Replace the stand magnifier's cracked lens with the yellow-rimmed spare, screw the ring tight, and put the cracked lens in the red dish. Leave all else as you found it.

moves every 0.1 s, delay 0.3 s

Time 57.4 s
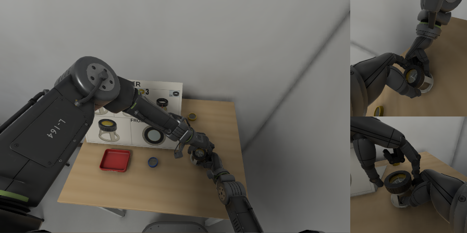C554 R526673321434564540551499586011t513523605i513555605m505536562r492534556l482533550e556623213 L523661323502600501400502503066t512500604i520421605m505422605r492467555l482468550e457559311 E500554

Rl500499500 L499500499501552501500e514532491
L498500500501554501500e520538487
L497500500501552501500e526539483
L497500500500543501500
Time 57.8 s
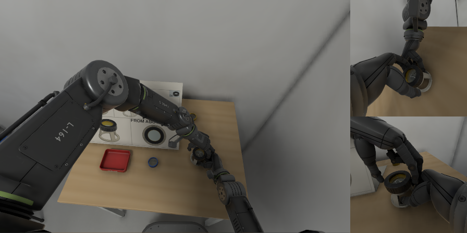C554 R526673321434564540551499586011t513523605i513555605m505536562r492534556l482533550e557623213 L523661323501600500411501545066t512500604i520421605m505422605r492467555l482468550e461565310 E500554

L497500499500532501500t500496500i500502500m500502500e525526483
L498499498500519501500t500491500i500507500m500508500
Rl500501500 L499499498t500494500i500511500m500511500
L499500498500502500500t500494500i500505500m500505500e501506498
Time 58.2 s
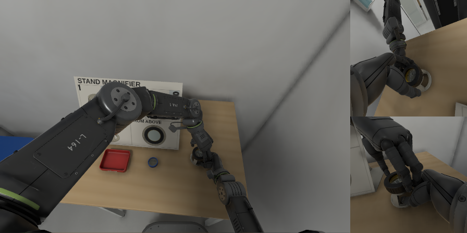C554 R526673321434564540551499586011t513523605i513555605m505536562r492534556l482532550e557623213 L523661323501600500443500582066t512500604i520421605m505422605r492467555l482468550e467573306 E500554

L499499499500499500500t500493500i500501500e496505499
L499499499500493500500t501476497i499508500m500509498r500499499l500499499e488504503
L499499499500486500500t503461490i499517498m500518495r500500497l500500498
L499500499500473500500t504457487i498522497m499522494e463503509
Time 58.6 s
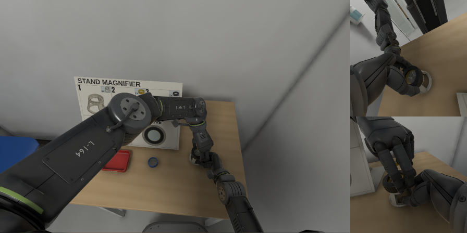C554 R526673321434564540551499586011t513523605i513556605m505536562r492534556l482533550e556623213 L522661323500600500457500590054t512494604i520428605m505428606r492467555l482468550e470578303 E500554

L500500499500461500500t504457486i498524496m499524493r500500498l501500498e450503509
L500499500500451499500r500500498l501499498
L500499500501447499500t504460487i498522496m500523494r500500498
Ri500499500l500500499 L500499500501448499500t503465490i498518498m500519496r500500498l500500498
